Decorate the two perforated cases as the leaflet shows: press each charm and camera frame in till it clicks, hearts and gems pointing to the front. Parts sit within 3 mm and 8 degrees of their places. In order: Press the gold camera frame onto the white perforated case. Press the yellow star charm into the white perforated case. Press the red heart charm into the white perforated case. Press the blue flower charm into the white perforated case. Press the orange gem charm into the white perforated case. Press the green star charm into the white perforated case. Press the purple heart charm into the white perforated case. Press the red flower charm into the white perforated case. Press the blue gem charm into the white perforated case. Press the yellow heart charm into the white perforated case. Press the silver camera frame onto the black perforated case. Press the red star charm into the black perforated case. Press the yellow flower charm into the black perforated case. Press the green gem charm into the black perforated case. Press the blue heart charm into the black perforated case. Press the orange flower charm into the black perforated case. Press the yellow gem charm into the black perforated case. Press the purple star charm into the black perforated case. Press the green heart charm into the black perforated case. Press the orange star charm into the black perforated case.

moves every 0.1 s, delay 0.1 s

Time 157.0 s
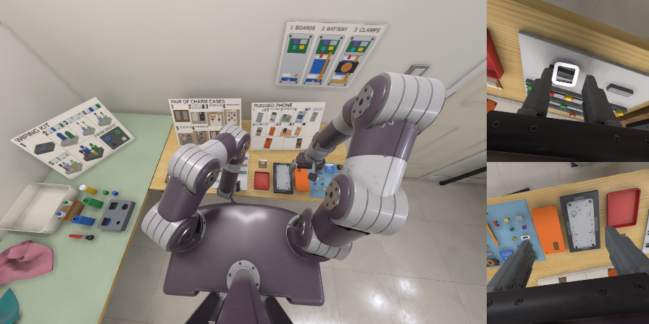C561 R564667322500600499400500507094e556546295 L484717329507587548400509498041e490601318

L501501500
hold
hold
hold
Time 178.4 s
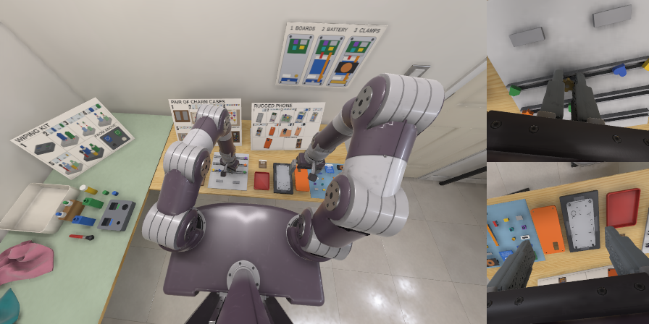C561 R564667322500600499400500507094e557546295 L478718349500600500411500545015e473593333

L459490506500492500500
L452493507500492500500
L447495507500492500500
L445497507500492501500
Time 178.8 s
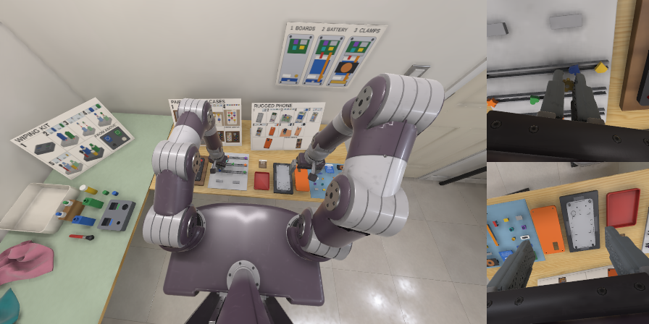C561 R564667322500600499400500507094e557546295 L462714352501600500406501534015e460589334

L445498508500491501500
L447500508500491501500
L449502507500492501500
L456503506500492501500
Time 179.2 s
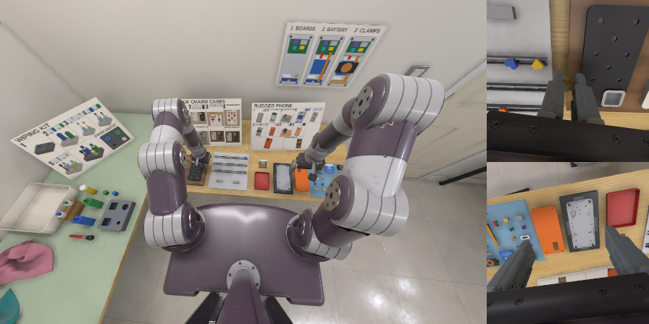C561 R565667322500600499400500507094e557546295 L439714356501600500402501521015e441590334

L465504505500492501500
L476505503500493501500
L486505501500495501500
L494503501
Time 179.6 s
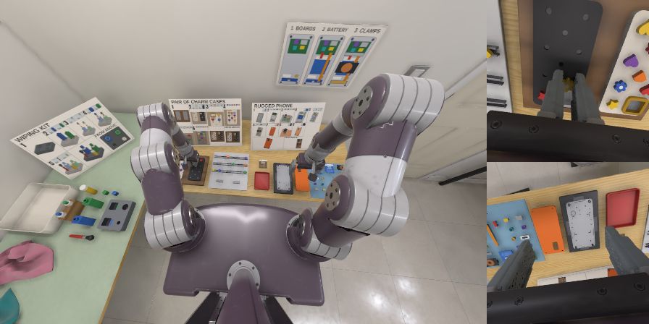C561 R565667322500600499400500507094e557546295 L423716358501600500401501510015e431594333

hold
L500499499
hold
hold
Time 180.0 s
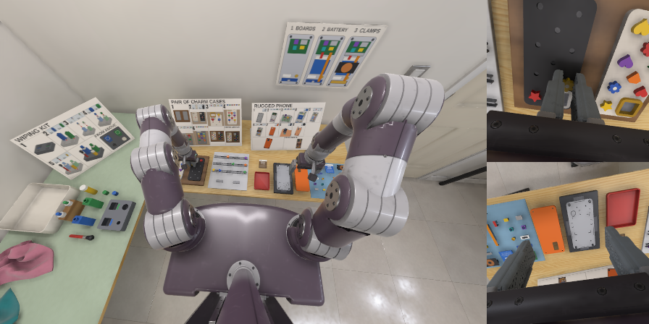C561 R565667322500600499400500507094e557546295 L422717359500600500400500508015e430595333

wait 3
L501499500
hold
L501499499
hold
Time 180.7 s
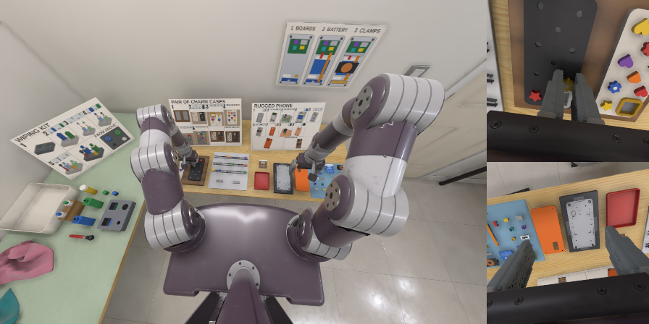C561 R565667322500600499400500507094e557546295 L422717359500600500400500508015e430595333

hold
L500502498
L501505498500499500500
L501506499
L500506499
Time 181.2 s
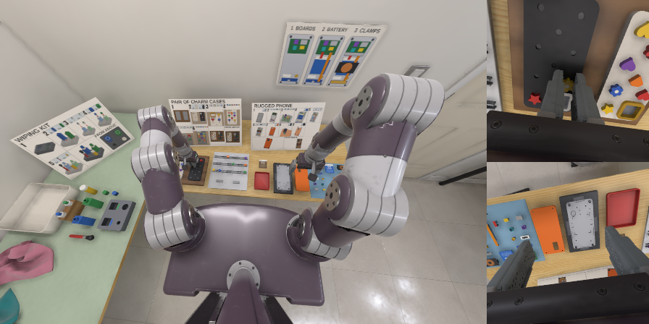C561 R565667322500600499400500507094e557546295 L422719358500600499400500507015e430596334

L500506499
L500506499
L500507499
hold
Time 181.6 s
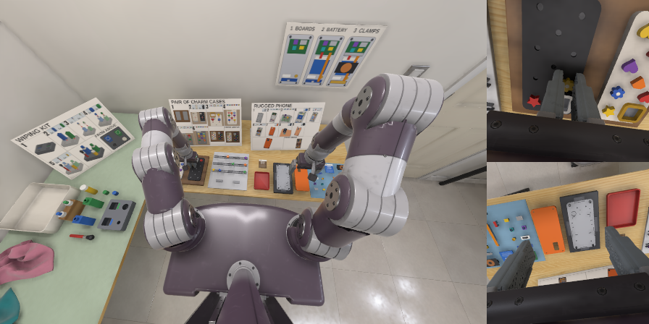C561 R564667322500600499400500507094e557546296 L422720359500600500400500507015e429598335

hold
L500503499
L500500499500500500510
L500500499500500500506
L500498499
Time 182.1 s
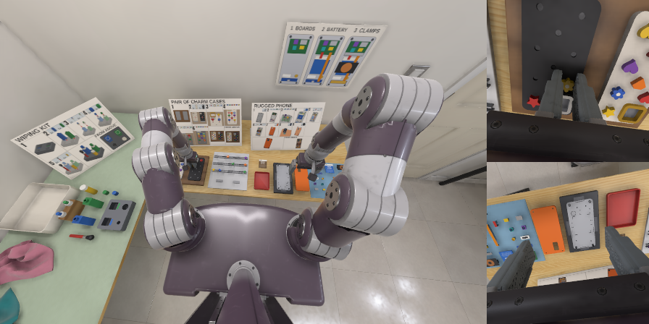C561 R565667322500600499400500507094e557546295 L422720359500600500400500507025e430598334

L500494499
L502489499
L510489498
L519491496500498500503
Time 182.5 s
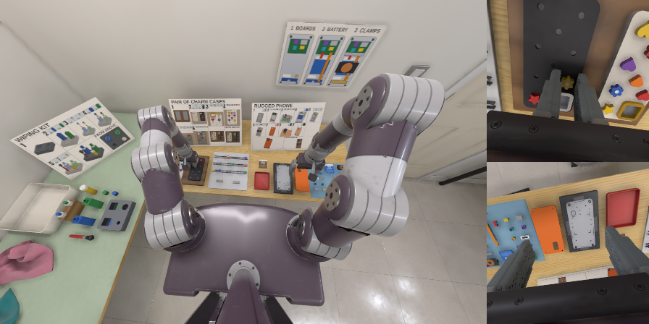C561 R565667322500600499400500507094e557546294 L422718359500600500400500507021e430596333

L529493495
L538494494500498500500
L545495493500498499500
L550496492500498499500
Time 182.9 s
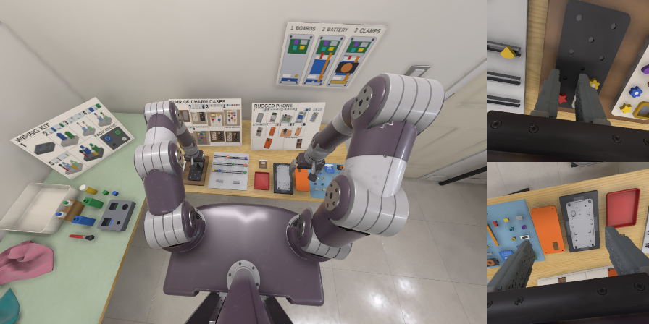C561 R565667322500600499400500507094e557546295 L434715357499600500400499505024e439591334

L552497491500497500500
L552498492
L552500492500498499500
L551500492500498499500
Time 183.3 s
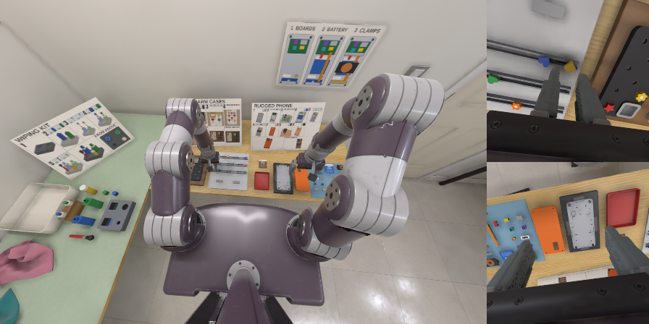C561 R564667322500600499400500507094e557546295 L456714354499600500400499501024e456589334

L552501492500498499500
L552502492500498499500
L550503491500498499500
L547504492500498499500
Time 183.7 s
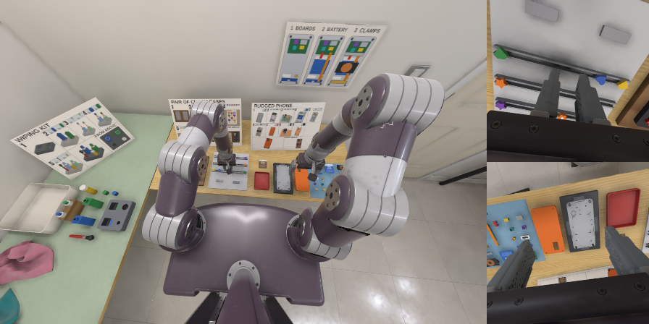C561 R564667322500600499400500507094e557546295 L478714351499600500400499498024e474590331

L540506493500497499500
L532506495
L522506496500498498500
L513506497
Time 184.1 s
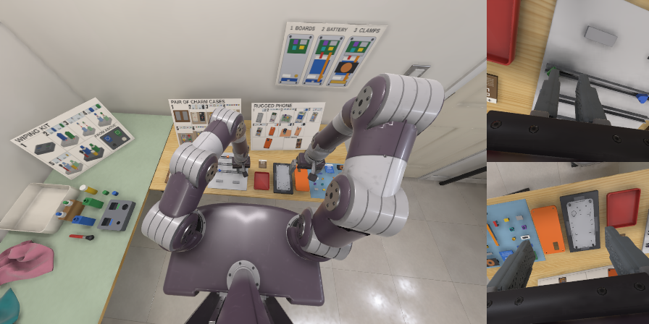C561 R564667322500600499400500507094e557546295 L496717348499600500400499494024e486593328

L506504499
L501501500500500500500
L500500500
hold
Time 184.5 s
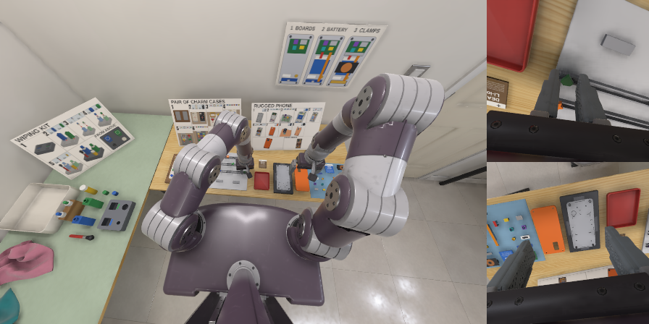C561 R564667322500600499400500507094e557546295 L499719348500600500400500493024e489596327

L499499499
hold
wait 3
L498499499
hold
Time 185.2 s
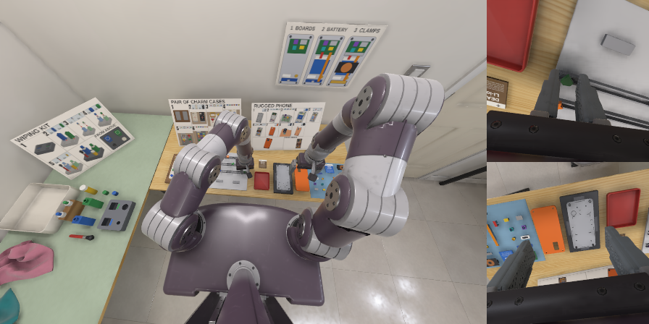C561 R564667322500600499400500507094e557546295 L499719348500600500400500493024e489596327

hold
hold
L500504500
L500509500500501499500
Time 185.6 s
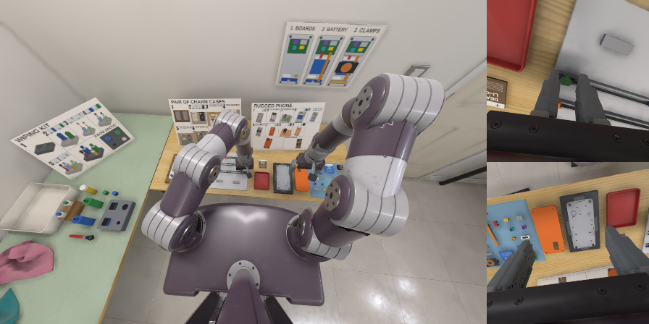C561 R564667322500600499400500507094e557546295 L499719348500600500400500493024e488596327

L500508500
L499504500
L499501499
hold
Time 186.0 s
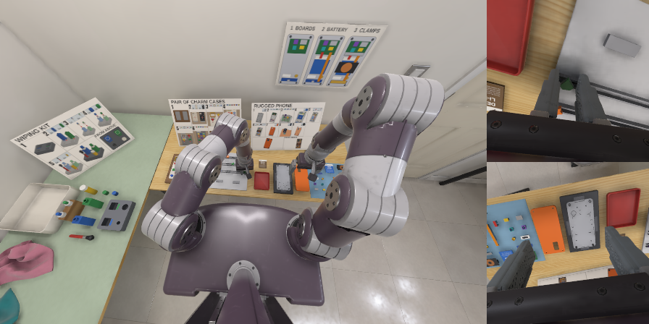C561 R564667322500600499400500507094e557546295 L499722348501600500400500494024e488599327

hold
L500499499500500500476
hold
hold
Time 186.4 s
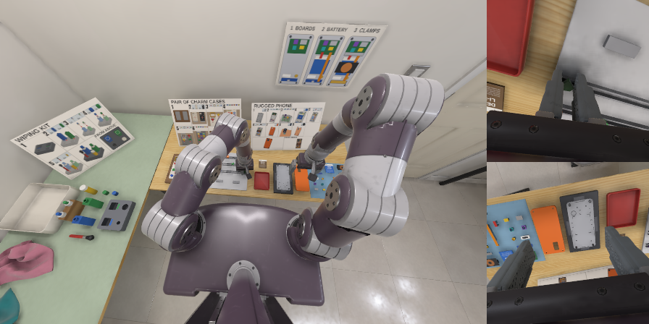C561 R564667322500600499400500507094e557546295 L499722348500600500400500494017e488599328

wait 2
L499494500
L498489500
L490487500500501500500
L480487502500502500500
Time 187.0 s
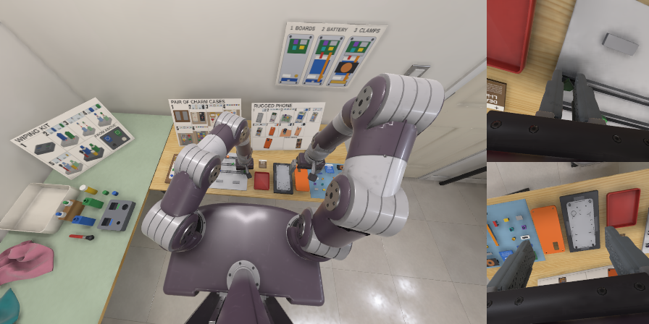C561 R564667322500600499400500507094e557546295 L499720348501600500400501494017e488597327

L469489504500503500500
L460491505
L453493506500502501500
L449494507500502501500
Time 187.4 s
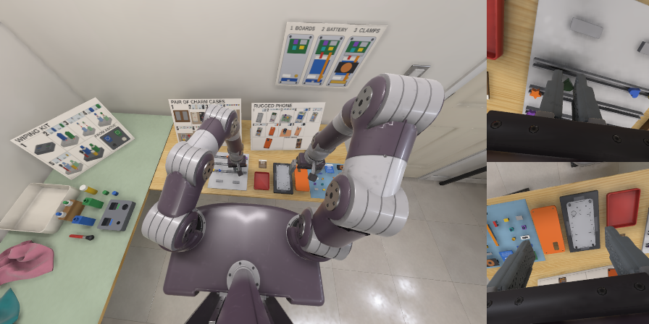C561 R564667322500600499400500507094e557546295 L487715350501600500400501497017e479591330

Re500500499 L447496506500502501500e462495512
L447497506500503501500
L448499507500503501500
L448500507500502501500
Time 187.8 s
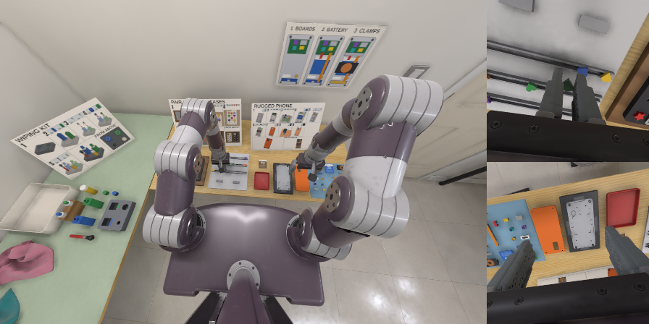C561 R564668322500600499400500507094e557547294 L465714353501600500400501501017e462589334

L449501506500502501500
L451502506500502501500
L458503505500502501500
L467504504500502501500
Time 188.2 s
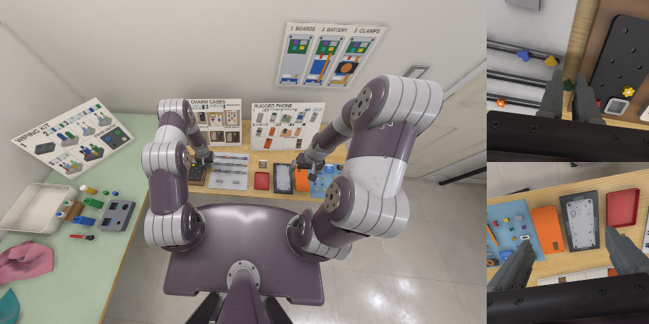C561 R565668322500600499400500507094e557547294 L443715356501600500400501504017e445591335

L477504503501502501500
L486504501500502501500
L493503500
L498501500
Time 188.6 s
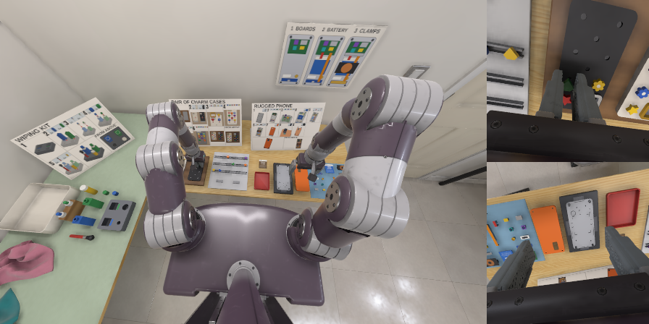C561 R565668322500600499400500507094e557547294 L433717358501600499400501507017e437594335

hold
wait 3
L501499499
hold
L501499499
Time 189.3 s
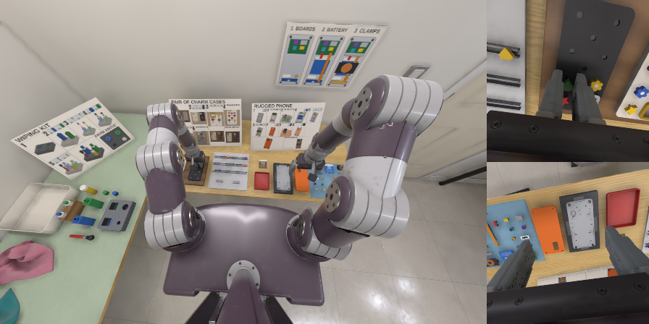C561 R565668322500600499400500507094e557547294 L432717358500600499400500508017e437594335

hold
hold
L500502499501499500500
L500505498
L500507498500499500500
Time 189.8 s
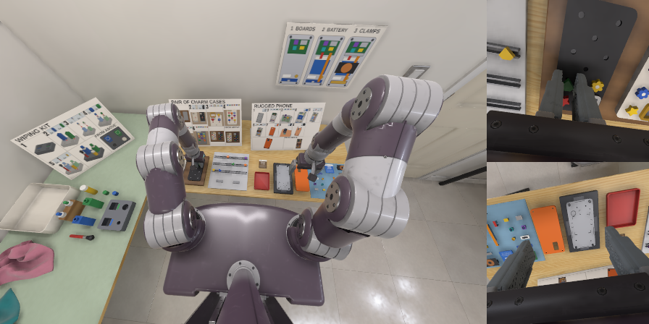C561 R565668322500600499400500507094e557547294 L432718358500600500400500507017e437594335

L500507499
L500506500
L500507499
hold
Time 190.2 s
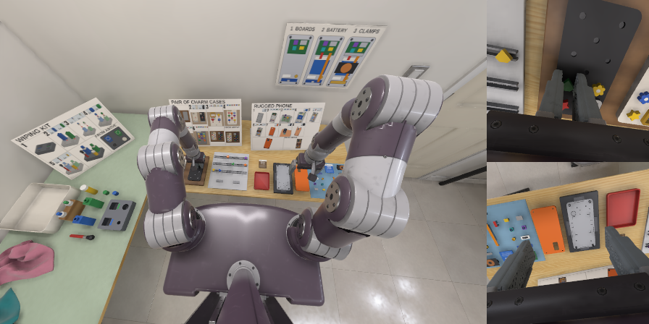C561 R564668322500600499400500507094e557547295 L432720358500600500400500506017e437597336

hold
L500506499
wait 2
L500503499
L500500499500500500510
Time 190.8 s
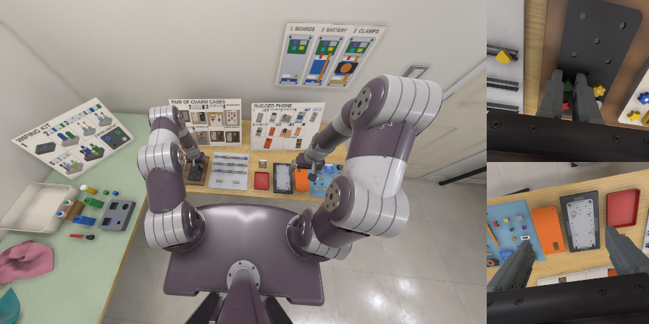C561 R564668322500600499400500507094e557547295 L432720358500600500400500506017e437597336

L500500499500500500506
hold
hold
L501498498
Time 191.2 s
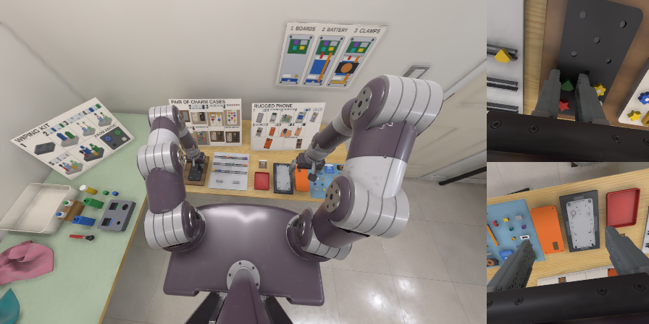C561 R565668322500600499400500507094e557547294 L432720358500600500400500506023e437597335

L500494498
L501490499500501500500
L507488498500507500500
L516488495500514500500
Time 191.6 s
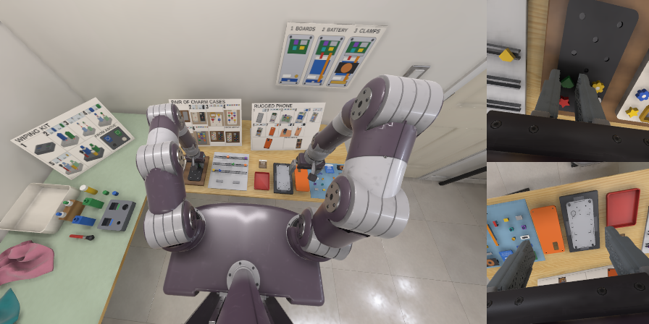C561 R565668322500600499400500507094e557547294 L433717357500600500400500508023e437595335

L526490493500516500500
L534494491500516500500
L540498489500517500500
L541502489500517500500
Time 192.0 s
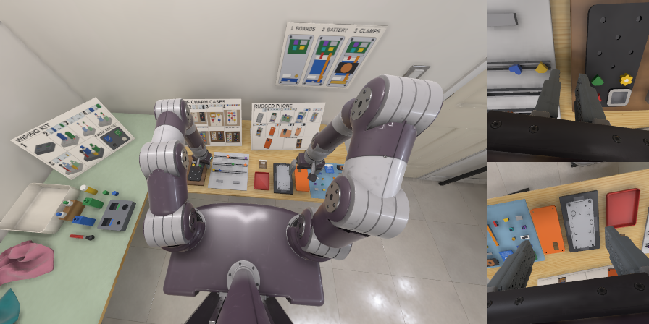C561 R565668322500600499400500507094e557547294 L445714354500600500405500532023e445590335

L536506490500516499500
L528508492500516499500
L517509494500513500500
L509509497500510500500
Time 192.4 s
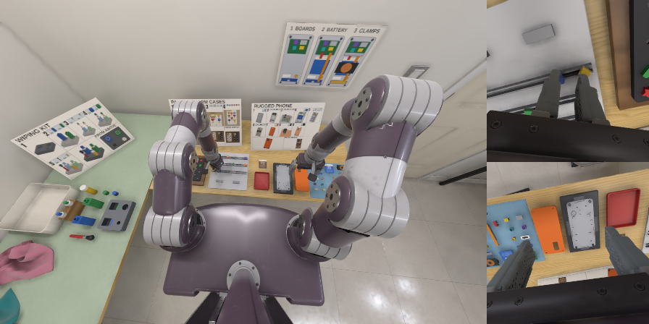C561 R564668322500600499400500507094e557547294 L459717351500600500416500554023e457591335

L504505499
L501502499
L500500499
hold
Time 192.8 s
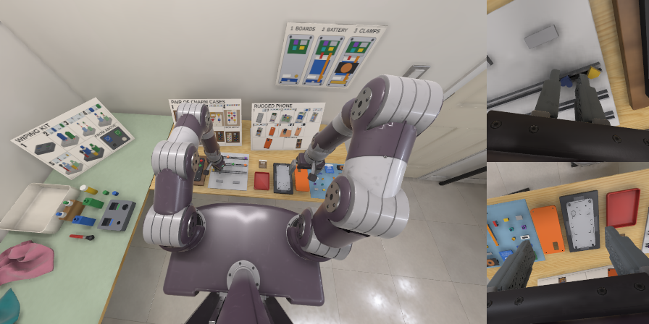C561 R564668322500600499400500507094e557547294 L461719350500600500420500560023e460594335

hold
L500504499
L501508500
L501507500
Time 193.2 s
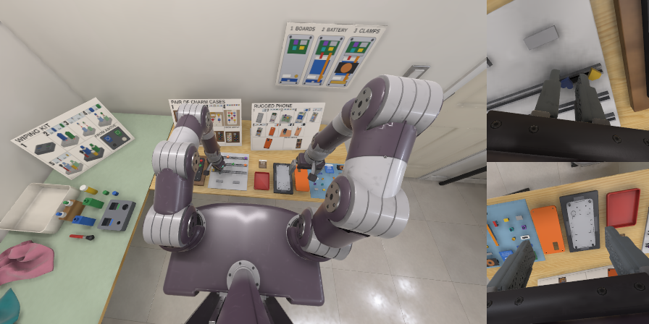C561 R564668322500600499400500507094e557547294 L461721350500600500420500559023e460595335

L500504499
hold
hold
L500499499500500500477
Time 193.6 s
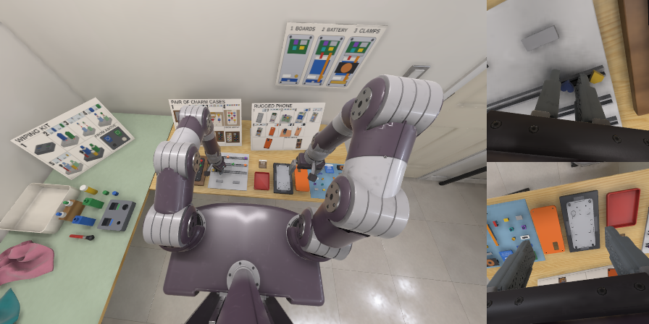C561 R564668322500600499400500507094e557547294 L461722350500600500420500559023e460597335

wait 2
L499500500
L499499500
L499494500
L498489499501498500500
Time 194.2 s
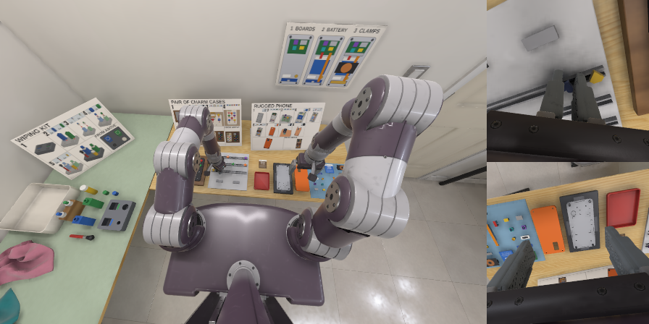C561 R564668322500600499400500507094e557547294 L461722350500600500420500559016e460597336

L492485499500493500500
L482484500500488499500
L470487501500485499500
L459490502500484500500
